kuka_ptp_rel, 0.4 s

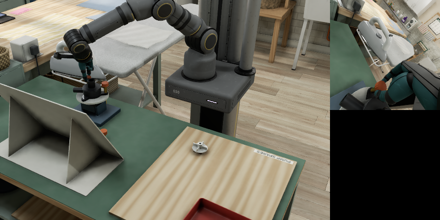R joints 21 43 -19 72 -18 87 126, 383 -320 136, 0 0 -100, -94 -35 0, 11, tips 13 22 104, 13 54 105, 6 37 57. Torso joints 576. Base. Camera 1377 569 811, -74 -41 -53, -49 87 1

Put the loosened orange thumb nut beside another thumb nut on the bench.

PTP_REL {A1 -1.37, A2 -17.38, A3 1.21, A4 26.19, A5 -17.24, A6 -32.90, A7 -25.46}
GRIP(0.0)
SET_middle({middle_x 0.0, middle_y 0.1, middle_z -1.4})
